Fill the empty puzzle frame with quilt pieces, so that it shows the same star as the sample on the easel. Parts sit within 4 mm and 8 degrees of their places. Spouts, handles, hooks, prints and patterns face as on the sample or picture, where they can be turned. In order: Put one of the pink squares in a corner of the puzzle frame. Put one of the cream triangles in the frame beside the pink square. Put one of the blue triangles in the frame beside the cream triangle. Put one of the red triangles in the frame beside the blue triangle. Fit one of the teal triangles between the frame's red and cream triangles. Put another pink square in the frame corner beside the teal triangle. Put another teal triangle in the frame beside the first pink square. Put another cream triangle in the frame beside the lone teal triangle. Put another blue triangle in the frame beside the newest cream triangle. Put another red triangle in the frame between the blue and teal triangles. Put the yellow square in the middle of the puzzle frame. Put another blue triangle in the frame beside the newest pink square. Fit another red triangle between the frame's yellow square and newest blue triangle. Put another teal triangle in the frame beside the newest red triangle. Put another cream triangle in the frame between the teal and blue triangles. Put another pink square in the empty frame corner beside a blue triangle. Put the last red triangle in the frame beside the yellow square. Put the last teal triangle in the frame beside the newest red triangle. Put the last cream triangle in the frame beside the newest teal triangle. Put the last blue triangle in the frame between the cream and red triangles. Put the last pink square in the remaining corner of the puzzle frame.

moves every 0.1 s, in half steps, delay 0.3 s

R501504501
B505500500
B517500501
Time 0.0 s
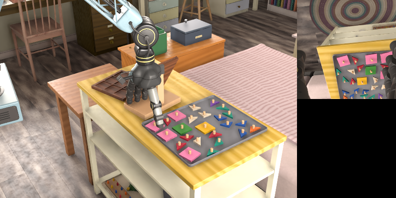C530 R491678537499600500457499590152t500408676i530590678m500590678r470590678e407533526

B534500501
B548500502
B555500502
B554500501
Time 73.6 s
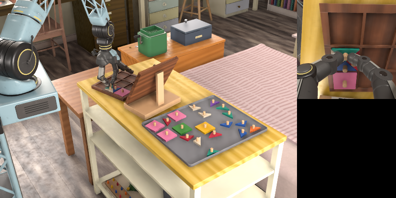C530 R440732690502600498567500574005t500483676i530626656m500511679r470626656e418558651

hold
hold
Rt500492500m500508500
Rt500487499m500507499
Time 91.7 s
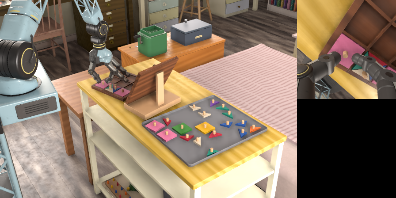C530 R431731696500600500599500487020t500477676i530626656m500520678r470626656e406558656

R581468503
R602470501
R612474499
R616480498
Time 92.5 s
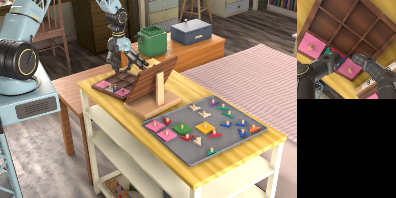C530 R458717697500600500599500487020t500477676i530626656m500520678r470626656e417554648

R619504489500484497500
R617506488499482499500
R619510487500478500500
R619512484501476499500
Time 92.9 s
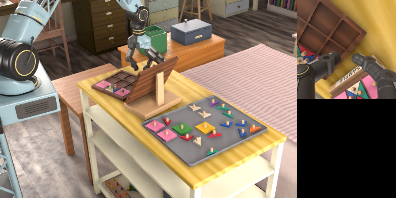C530 R483715696499600500600501492020t500477676i530626656m500520678r470626656e430559645

R617514477501476499500
R614512474500474500500
R614512468500474500500
R611510457501472499500
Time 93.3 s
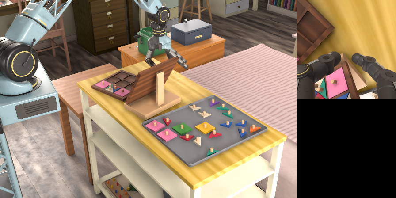C530 R507717693500600500600500507020t500477676i530626656m500520678r470626656e445568642

R604506444501472499500
R596502432501474499500
R589502422500474500500
R582504415500474500500
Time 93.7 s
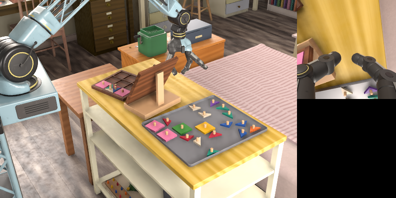C530 R530718686499600500596501527020t500477676i530626656m500520678r470626656e459577635

R576506410499474499500
R571510407500474497500
R566512405501476499500
R565516401500478500500
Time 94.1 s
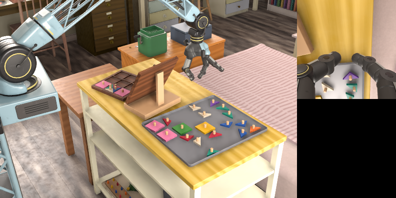C530 R549718670499600500589501545020t500477676i530626656m500520678r470626656e471582624

R562520401499480501500
R559524401500482500500
R558524403500486500500
R552526411500492500500
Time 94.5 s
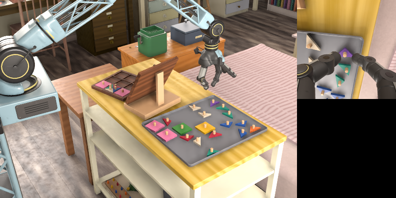C530 R563720651500600500580500560020t500477676i530626656m500520678r470626656e479585611

R545526427
R533526446499498499500
R523524461
R514516480
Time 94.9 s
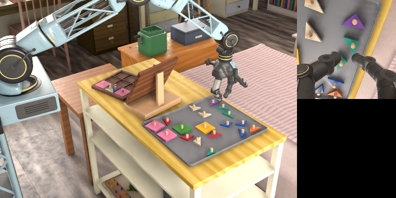C530 R574724631499600500573500568020t500477676i530626656m500520678r470626656e486591599

R507512493
hold
hold
hold
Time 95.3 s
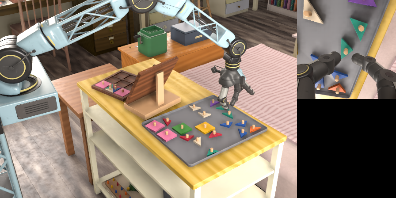C530 R579728622500600500572500569020t500477676i530626656m500520678r470626656e490595594

R504512501
R504522501500502500500
R503530503
R503528503
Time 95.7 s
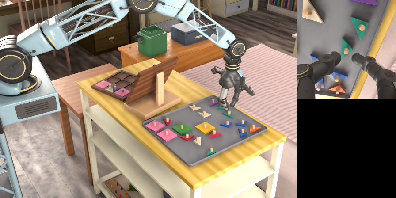C530 R579728622500600500572500569020t500477676i530626656m500520678r470626656e490595594

R503524503
R504520501
hold
R501506501
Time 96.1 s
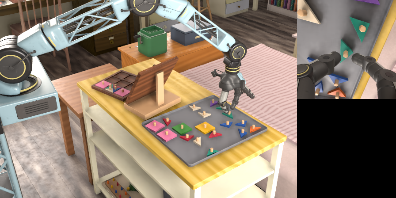C530 R579733622500600500573500568020t500477676i530626656m500520678r470626656e491598595

hold
hold
R504504501t500506500m500493500
hold
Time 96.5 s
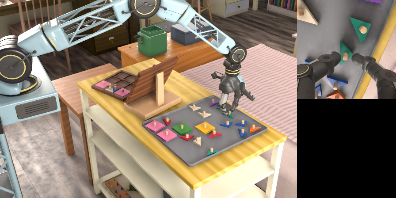C530 R579735622500600500573500568020t500477676i530626656m500520678r470626656e491600595

Rm500492500
Rm500495500
Rt500502500m500495500
Rt500503500m500493499
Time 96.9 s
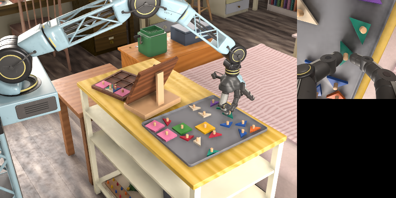C530 R579735622500600500573500568010t500482676i530626656m500515678r470626656e491600595

Rt500504500m500491498
Rt500505499m500490497
Rt500507498m500489496
Rt500508497m500489495
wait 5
R503506500
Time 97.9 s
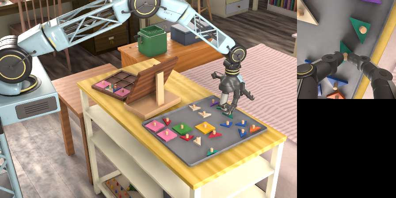C530 R579735622500600500573500568005t500483677i530626656m500511679r470626656e491600595

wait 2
R503502503
R503496503
R501482501
R501468501
R496456510
R489450526
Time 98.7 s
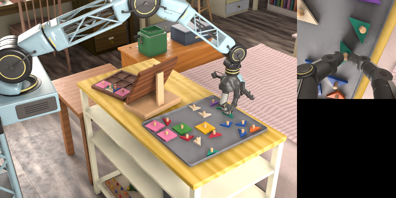C530 R579734622500600500573500568005t500483677i530626656m500511679r470626656e491599595

R474446550
R463450570
R453462586
R451474594
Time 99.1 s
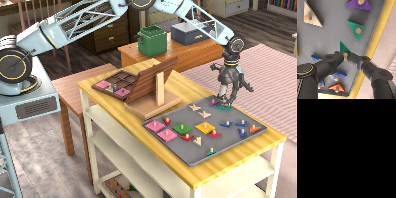C530 R577724625500600500573500568005t500483677i530626656m500511679r470626656e488593595

R448488597500498503500
R447498599501496501500
R445508600500496500500
R444510599500496500500
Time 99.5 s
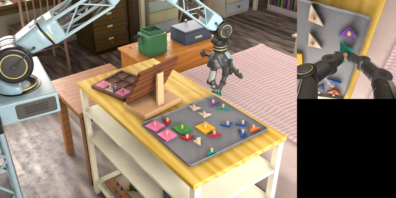C530 R567716643501600500573500568005t500483677i530626656m500511679r470626656e482584604

R439512597500496503500
R441512593501496501500
R437510592500496500500
R432506590500496500500e453474552
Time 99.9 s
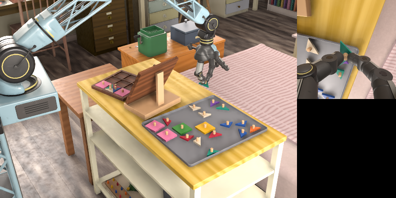C530 R555716663500600500571500570005t500483677i530626656m500511679r470626656e476582615

R425504583500496500500
R418504574500496500500
R409504562501496501500
R402504553501496501500
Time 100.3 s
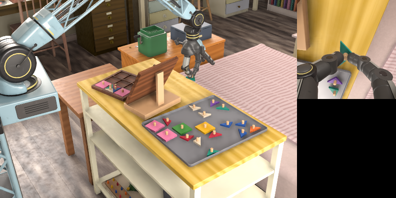C530 R541717682500600500569500572005t500483677i530626656m500511679r470626656e469581626

R396506536500496500500
R391508523500496500500
R390510510499496501500
R391512500499496501500
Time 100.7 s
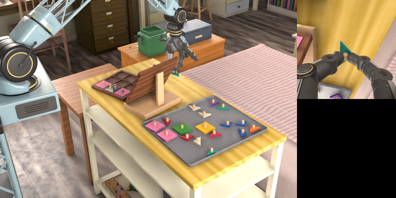C530 R521718694500600500567500574005t500483677i530626656m500511679r470626656e460575633

R392516491
R392516485501496501500
R395518476
R400520471
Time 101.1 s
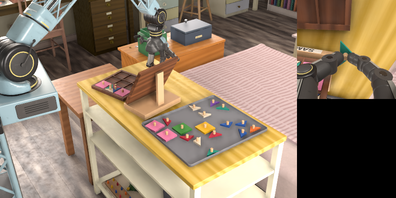C530 R498719695501600500565500576005t500483677i530626656m500511679r470626656e449567637

R412522470
R427522472
R447522477
R466522484
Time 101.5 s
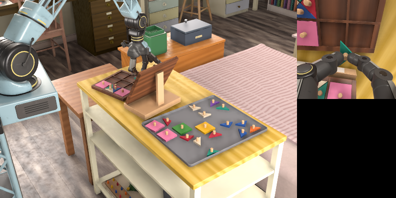C530 R476722690501600501564499577005t500483677i530626656m500511679r470626656e439559638

R483518492
R494512497
hold
hold
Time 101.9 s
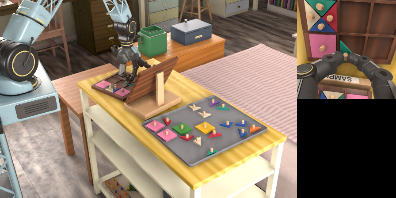C530 R465726685501600501564499577005t500483677i530626656m500511679r470626656e435557639

R503504500
hold
hold
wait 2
R501502501
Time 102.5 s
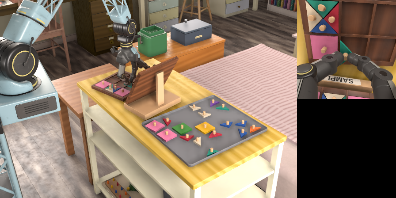C530 R465727685500600500564500577005t500483677i530626656m500511679r470626656e435557639

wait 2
R503502500
hold
R501508501
R501516501
R503520503
R501520501
R501518501
R501518501
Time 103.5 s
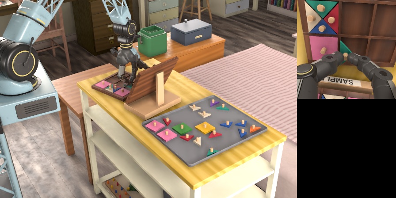C530 R465728685500600500564500577005t500483677i530626656m500511679r470626656e435558640

R503516500
R501514499
R501510499
R501508499
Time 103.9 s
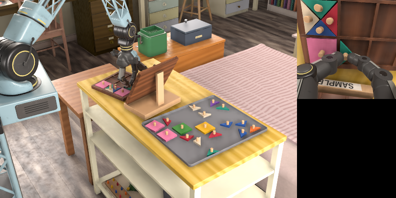C530 R465732685500600500564500577005t500483677i530626656m500511679r470626656e436560642

R501506499
hold
hold
Rt500492500m500508500
